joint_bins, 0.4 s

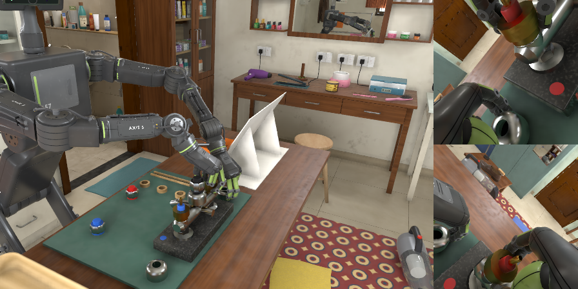R joints 81 2 -88 56 55 -58 46, 642 61 112, 0 0 -100, 96 29 0, 25, tips 18 27 124, 23 73 126, 6 62 124, -10 43 56, -22 42 51. L joints 82 34 -107 69 78 -32 21, 635 185 26, -1 0 -100, -92 40 1, 47, tips 15 -15 124, 24 -77 125, 7 -77 125, -10 -43 56, -22 -42 51. Torso joints 445. Base. Camera 1076 -745 652, -42 82 -40, 88 47 3

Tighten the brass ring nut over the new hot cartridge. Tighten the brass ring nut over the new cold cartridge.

131 123 131 119 132 126 121 69 121 102 137 130 153 135 128 138 131 128 128 128 128 128 128 128 128 128 127 129 128 127 85 128 128 128 128 128 128 128 128 128 128 128 128 128 128 128 128 128 128 128
